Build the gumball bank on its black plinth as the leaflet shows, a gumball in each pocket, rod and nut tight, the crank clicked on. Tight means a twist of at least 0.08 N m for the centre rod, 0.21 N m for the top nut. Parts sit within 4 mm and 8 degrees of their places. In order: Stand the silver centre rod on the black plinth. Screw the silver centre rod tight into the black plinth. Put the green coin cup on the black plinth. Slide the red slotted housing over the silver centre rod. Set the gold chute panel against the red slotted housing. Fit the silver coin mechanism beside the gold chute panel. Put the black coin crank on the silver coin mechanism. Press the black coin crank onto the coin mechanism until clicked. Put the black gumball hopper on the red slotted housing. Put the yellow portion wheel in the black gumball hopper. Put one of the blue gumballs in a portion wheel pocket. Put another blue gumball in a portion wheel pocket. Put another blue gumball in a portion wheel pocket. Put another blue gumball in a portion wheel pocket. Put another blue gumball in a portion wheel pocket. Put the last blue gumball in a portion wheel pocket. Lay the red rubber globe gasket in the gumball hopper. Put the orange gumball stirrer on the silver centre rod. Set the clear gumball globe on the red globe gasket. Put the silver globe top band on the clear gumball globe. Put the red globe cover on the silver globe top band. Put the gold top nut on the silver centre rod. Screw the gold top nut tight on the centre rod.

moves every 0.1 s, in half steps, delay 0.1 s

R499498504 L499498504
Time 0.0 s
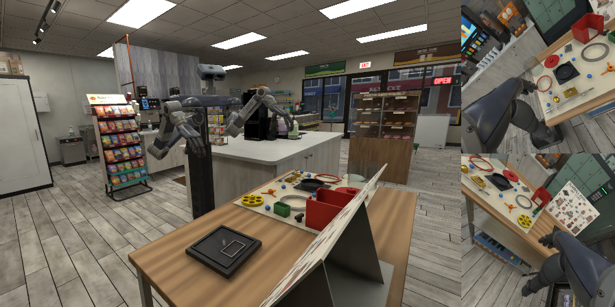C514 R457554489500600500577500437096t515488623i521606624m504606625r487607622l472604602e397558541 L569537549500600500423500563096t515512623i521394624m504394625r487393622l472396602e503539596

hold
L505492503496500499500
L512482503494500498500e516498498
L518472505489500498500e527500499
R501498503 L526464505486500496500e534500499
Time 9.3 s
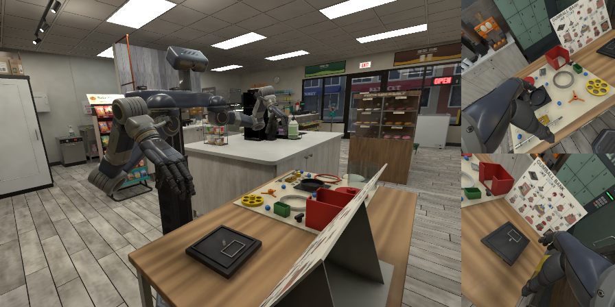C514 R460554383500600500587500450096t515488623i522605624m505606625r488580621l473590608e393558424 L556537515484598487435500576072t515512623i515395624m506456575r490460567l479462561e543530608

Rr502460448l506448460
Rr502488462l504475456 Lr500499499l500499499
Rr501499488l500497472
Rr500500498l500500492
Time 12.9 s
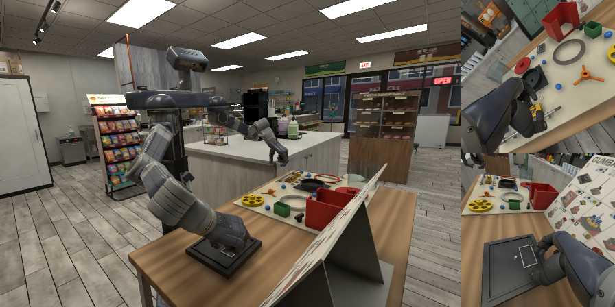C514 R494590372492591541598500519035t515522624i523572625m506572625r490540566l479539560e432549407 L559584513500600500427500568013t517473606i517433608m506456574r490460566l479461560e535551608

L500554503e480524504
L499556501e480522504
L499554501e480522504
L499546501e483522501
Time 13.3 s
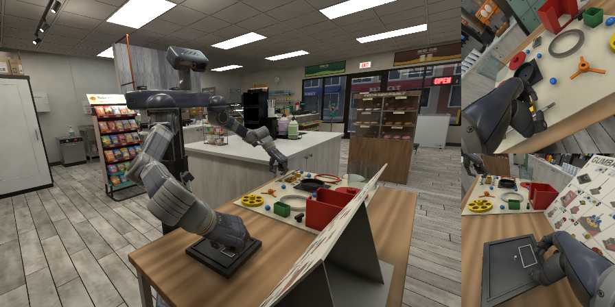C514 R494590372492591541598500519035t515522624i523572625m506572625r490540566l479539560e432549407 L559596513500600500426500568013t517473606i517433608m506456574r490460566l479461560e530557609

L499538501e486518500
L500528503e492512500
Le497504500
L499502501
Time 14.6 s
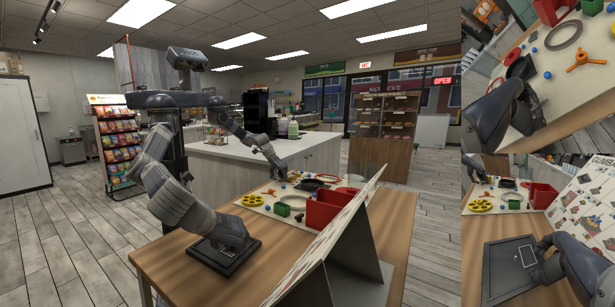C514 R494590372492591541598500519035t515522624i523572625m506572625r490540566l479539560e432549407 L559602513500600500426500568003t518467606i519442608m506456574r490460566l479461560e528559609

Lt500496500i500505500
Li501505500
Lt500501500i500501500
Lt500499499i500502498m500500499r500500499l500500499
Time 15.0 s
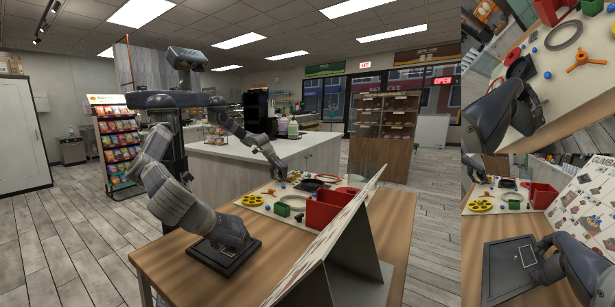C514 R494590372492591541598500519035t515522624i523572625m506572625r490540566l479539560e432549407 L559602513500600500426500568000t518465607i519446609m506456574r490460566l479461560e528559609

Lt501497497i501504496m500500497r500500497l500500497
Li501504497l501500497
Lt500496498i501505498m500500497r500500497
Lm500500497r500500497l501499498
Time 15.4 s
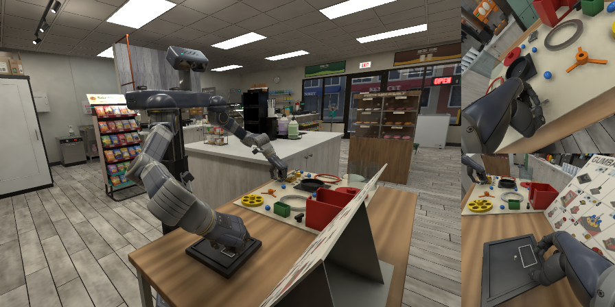C514 R494590372492591541598500519035t515522624i523572625m506572625r490540566l479539560e432549407 L559602513500600500426500568000t518464605i519446608m506456571r490460563l479461557e528559609

Lm500500497l501500498
Lm500500497r500500497l500500498
L499486504496500502500m500500497l500500498
L500464506489500509500m500500497r500499497l500500498
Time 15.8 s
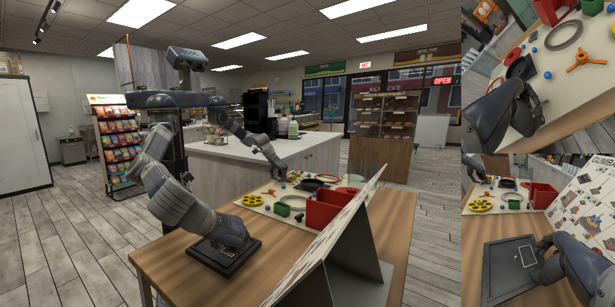C514 R494590372492591541598500519035t515522624i523572625m506572625r490540566l479539560e432549407 L559601513499600499426500568000t518464606i519447608m506456567r490460560l479460554e528559609

L502444507484500515500
L505434510479500519500m500500497r500499498l500499498
L509432511477500519500e494476524
L513432515477500519500
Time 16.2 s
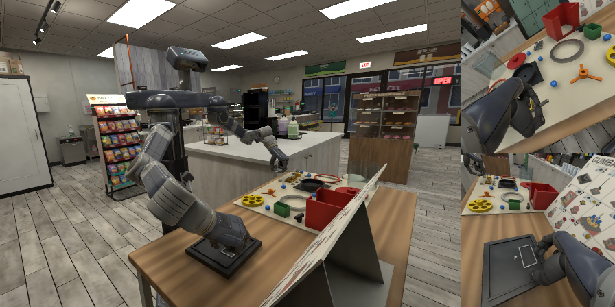C514 R494590372492591541598500519035t515522624i523572625m506572625r490540566l479539560e432549407 L559588514486598484426500568000t517464606i519447608m506456564r490459557l479459552e526555614

L515434519478500521500t501496499m500499499r499499499l500499499
L516436521478500521500
L519436523478500521500
L521438528478500521500i501505497r500498499
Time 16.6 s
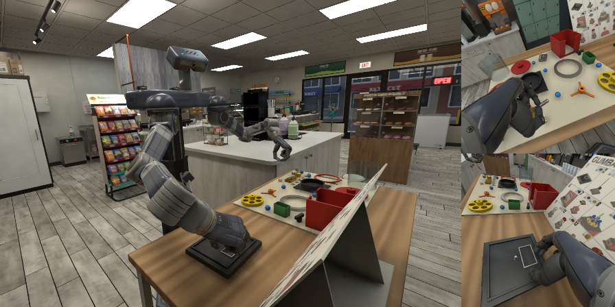C514 R494590372492591541598500519035t515522624i523572625m506572625r490540566l479539560e432549407 L563573518472590468426500567000t518464606i519447608m506455563r490458556l478458551e524553618

L522440529477500519500
L525444532477500519500e497496506
L528446534478500521500
L531448537479500519500
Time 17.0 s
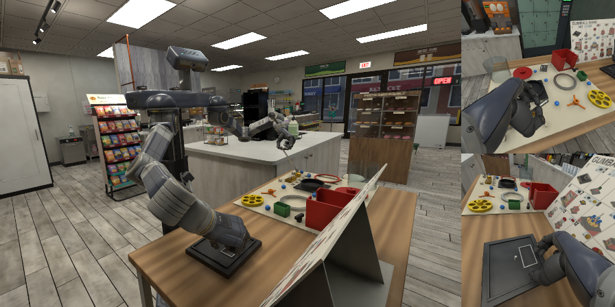C514 R494590372492591541598500519035t515522624i523572625m506572625r490540566l479539560e432549407 L568560524459578453426501567000t518464606i519447608m506455563r490457556l478458551e523552620

L532452538479502519500
L533456541478500521500
L536460544478500521500
L537464545478500521500e514492494
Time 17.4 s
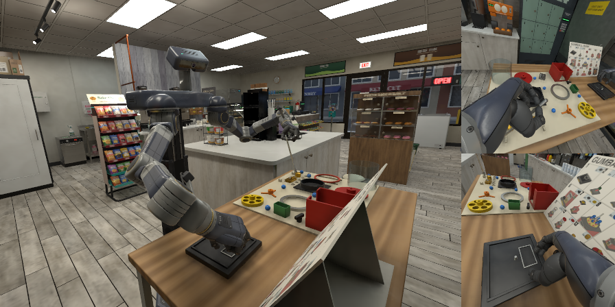C514 R494590372492591541598500519035t515522624i523572625m506572625r490540566l479539560e432549407 L576550532448562441426501567000t518465607i519447608m506455563r490457556l478458551e524552618

L540466545477500519500e515490492
L540470548478500518500e518490489
L541474549479500519500
L543478551478500521500
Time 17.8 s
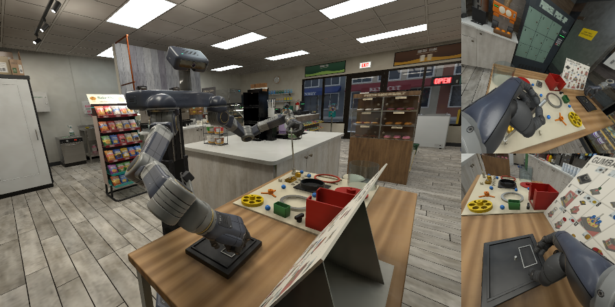C514 R494590372492591541598500519035t515522624i523572625m506572625r490540566l479539560e432549407 L585542542440543432426501567000t518465607i519447608m506455563r490457556l478458551e527550617

L541480549478500521500
L538478547479500519500
L530468536485500513500
L513456518
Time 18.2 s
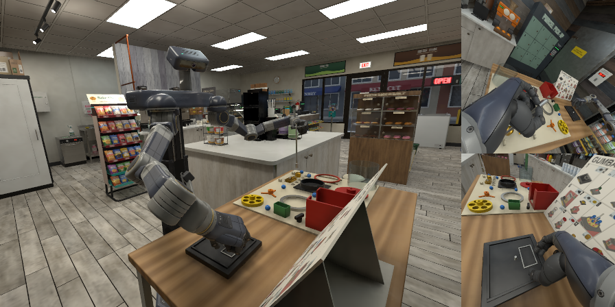C514 R494590373492591541598500519035t515522624i523572625m506572625r490540566l479539560e432549407 L594536552436524427425501566000t518465607i519447608m506455563r490457556l478458551e533547613

L502460504499502501500e511472502
L496478502e506484503
hold
hold
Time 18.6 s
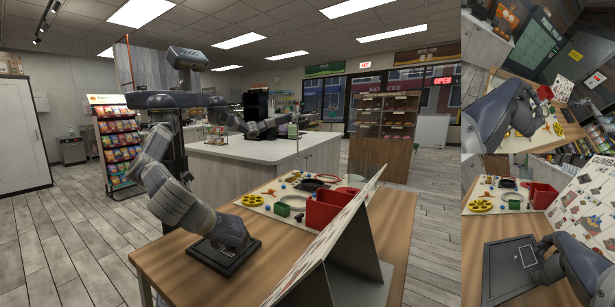C514 R494590372492591541598500519035t515522624i523572625m506572625r490540566l479539560e432549407 L594531553435523428426501567000t518465607i519447608m506455563r490457556l478458551e534544614

hold
hold
L497498500
hold
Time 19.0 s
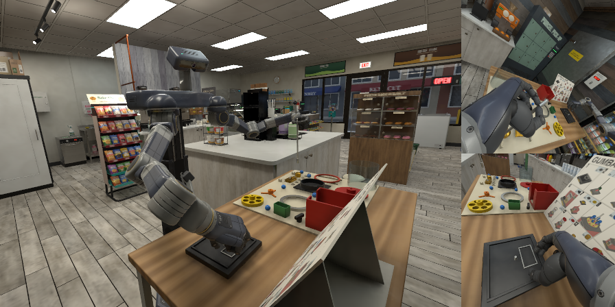C514 R494590372492591541598500519035t515522624i523572625m506572625r490540566l479539560e432549407 L594531553435523428426501567000t518465607i519447608m506455563r490457556l478458551e534544614

hold
L488498486
L479498470
L470498459500498500500
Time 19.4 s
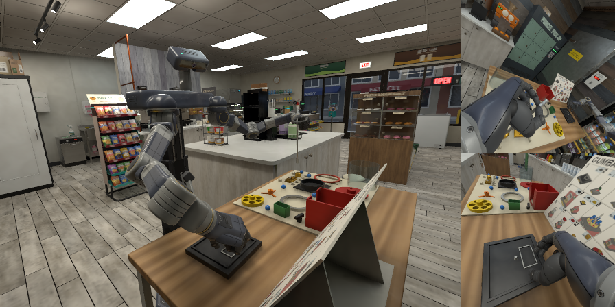C514 R494590373492591541598500519035t515522624i523572625m506572625r490540566l479539560e432549407 L592531549435523428426501567000t518465607i519447608m506455563r490457556l478458551e533546614

L464498450
L460498441e486522500
L455498431499500501500e486522498
L449496423e487526493
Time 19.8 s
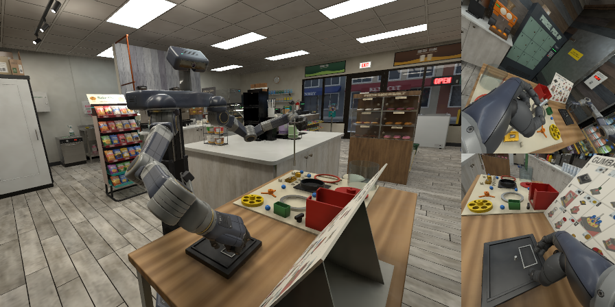C514 R494590372492591541598500519035t515522624i523572625m506572625r490540566l479539560e432549407 L584531536435522427425501567000t518465607i519447608m506455563r490457556l478458551e529552614

L445496416e490526490
L443498414500498500500e494522489
L443498414e498518487
L445496416499498501500e504514484
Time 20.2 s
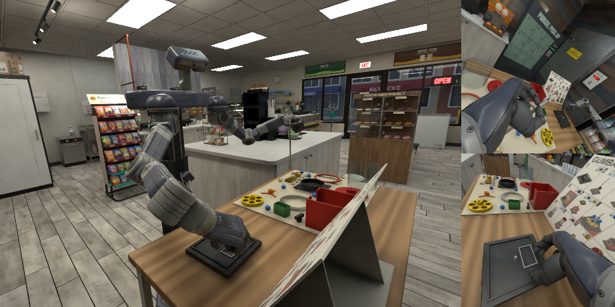C514 R494590372492591541598500519035t515522624i523572625m506572625r490540566l479539560e432549407 L572531516436522427425501566000t518465607i519447608m506455563r490457556l478458551e528557611

L445496416e509510481
L445498416e515504478
L445498416e519500477
L445498416499498501500e525494474
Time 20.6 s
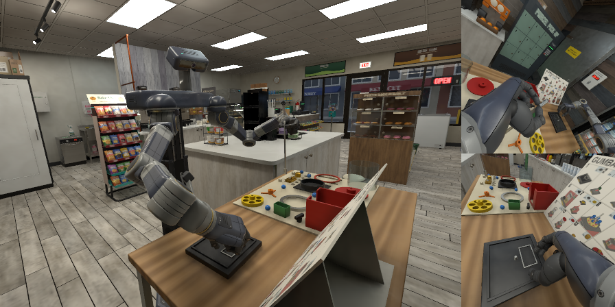C514 R494590372492591541598500519035t515522624i523572625m506572625r490540566l479539560e432549407 L560530497436521426425501566000t518465607i519447608m506455563r490457556l478458551e531558607

L445498416
L445496416
L445496416501498501500
L445498416e544466459
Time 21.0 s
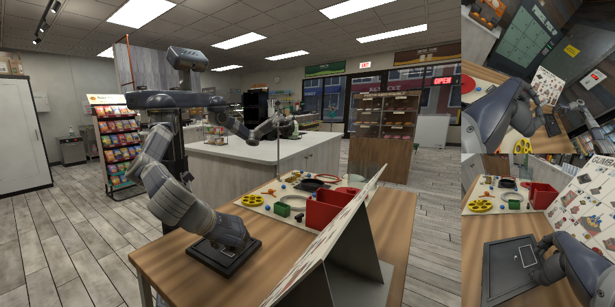C514 R494590372492591541598500519035t515522624i523572625m506572625r490540566l479539560e432549407 L548530477436520426424500565000t518465607i519447608m506455563r490457556l478458551e538555600

L445498416e546460453
L446498417e546456445
L446498417499498501500
L446498414
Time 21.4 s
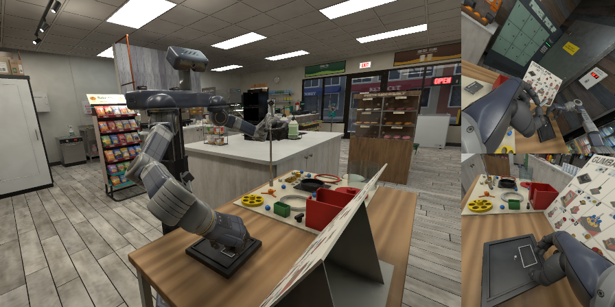C514 R494590372492591541598500519035t515522624i523572625m506572625r490540567l479539560e432549407 L536530458436520426424500565000t518465607i519447608m506455563r490457556l478458551e548546587

L446498414
L448498416500496500500
L448496416
L448498416e486522394
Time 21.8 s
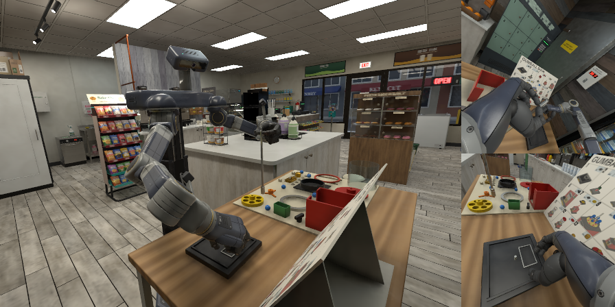C514 R494590372492591541598500519035t515522624i523572625m506572625r490540566l479539560e432549407 L524529438436519425424500565000t518465607i519447608m506455563r490457556l478458551e550548566

L450498415e481514397
L450498415499496501500e474512399
L450498415
L450498415
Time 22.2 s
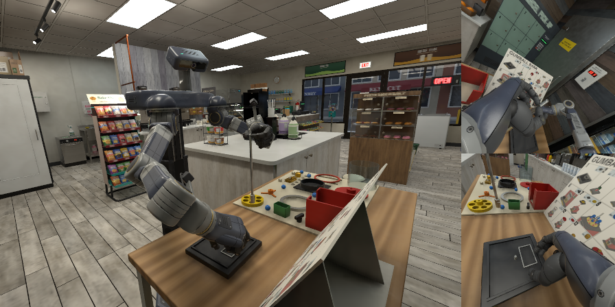C514 R494590372492591541598500519035t515522624i523572625m506572625r490540567l479539560e432549407 L512529419437518425424500564000t518465607i519447608m506455563r490457556l478458551e545551543

L448498416e457494408
L448498416501496501500t502495497e454486411
L452498417e450484415
L455498422e448482424
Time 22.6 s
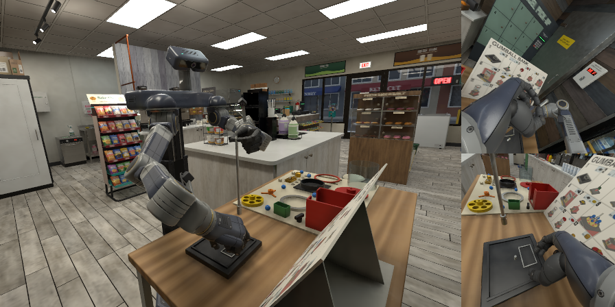C514 R494590372492591541598500519035t515522624i523572625m506572625r490540567l479539560e432549407 L500529399437518425423499564000t518465606i519447608m506455563r490457556l478458551e535548524

L458500428e447482434
L467510442500496500500e453486448
L477522457
L489532476
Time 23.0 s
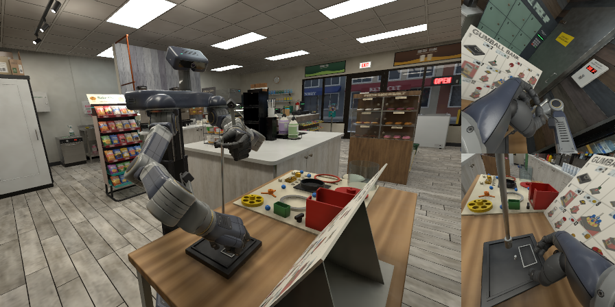C514 R494590372492591541598500519035t515522624i523572625m506572625r490540567l479539560e432549407 L492531385437518424423499563000t519465606i519447608m506455563r490457556l478458551e525545513

L498534493
L501520501
hold
hold
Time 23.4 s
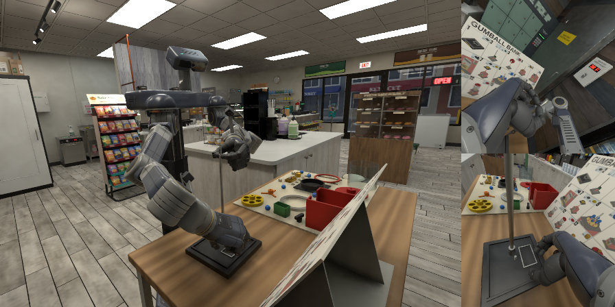C514 R494590372492591541598500519035t515522624i523572625m506572625r490540566l479539560e432549407 L491536384438518424422499563000t519465606i519447608m506455563r490457556l478458551e523548512

hold
hold
hold
L500496506
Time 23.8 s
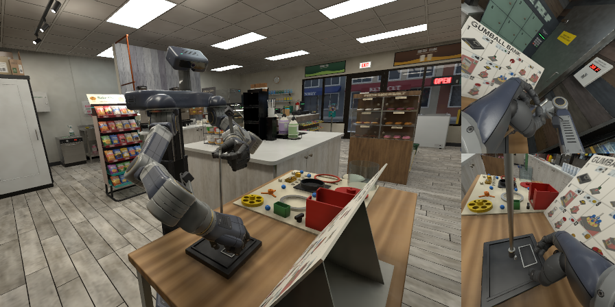C514 R494590372492591542598500519035t515522624i523572625m506572625r490540566l479539560e432549407 L491536384438518424422499563000t519465606i519447608m506455563r490457556l478458551e523548512

hold
L500498506
hold
hold
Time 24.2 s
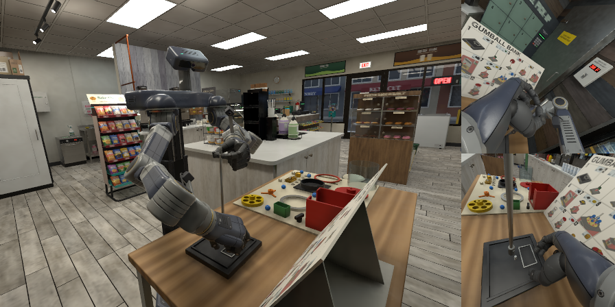C514 R494590372492591541598500519035t515522624i523572625m506572625r490540567l479539560e432549407 L492536384438518424422499563000t519465606i519447608m506455563r490457556l478458551e523548513

R495498523
R492498544e465530514
R489498553
R489496556
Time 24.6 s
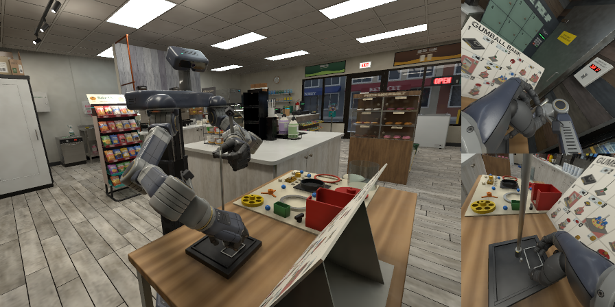C514 R493590379492591541598500519035t515522624i523572625m506572625r490540567l479539560e425555410 L492536384438518424422499563000t519465606i519447608m506455563r490457556l478458551e523548513

R489498553
R492498547
R495498528
hold
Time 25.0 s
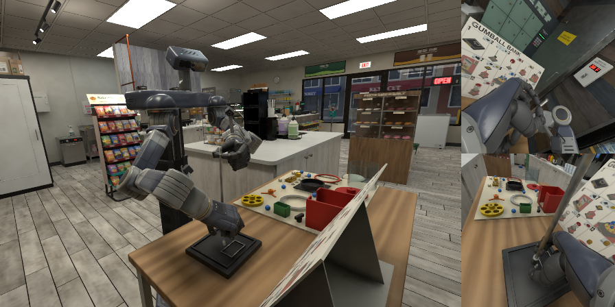C514 R491590388492591541598500519035t515522624i523572625m506572625r490540567l479539560e420561415 L492536384438518424422499563000t519465606i519447608m506455563r490457556l478458551e523548513

hold
R500498503
Rt500503500i500497500m500497500
Rt500504500i500496500m500496500
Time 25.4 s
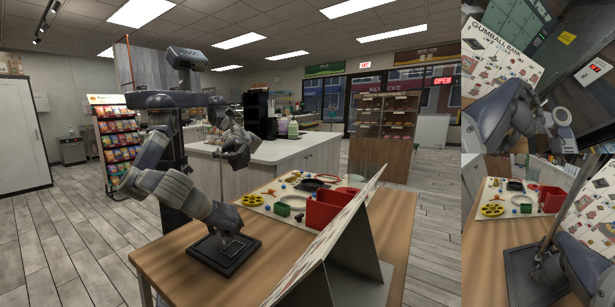C514 R491590388492591541598500519034t515522624i523571625m506572625r490540567l479539560e420561415 L492536384438518424422499563000t519465606i519447608m506455563r490457556l478458551e523548512

Ri500496500m500496500
Rt500503500i500496500m500496500
Rt500503500i500496500m500496500
Ri500496500m500496500
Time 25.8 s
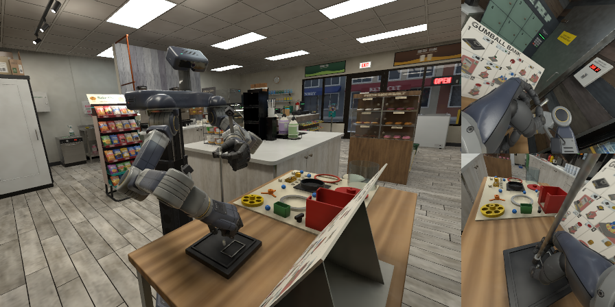C514 R491590388492591542598500519024t515527624i523566625m506566625r490540567l479539560e420561415 L492536384438518424422499563000t519465606i519447608m506455563r490457556l478458551e523548513

Rt500503500i500496500m500496500
Rt500503500i500496500m500496500
Rt500503500i500496500m500496500
Rt500503500i500495500m500496500
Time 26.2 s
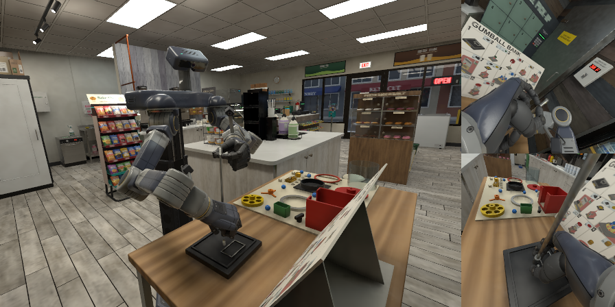C514 R491590388492591542598500519016t516530624i523561625m506561625r490540567l479539560e420561415 L492536384438518424422499563000t519465606i519447608m506455563r490457556l478458551e523548513

Rt499503500i500495500m500496500
Rt499503500i500495500m500496500
Rt500499500i500495500m500495500
Rt500502500i500499500m500499500
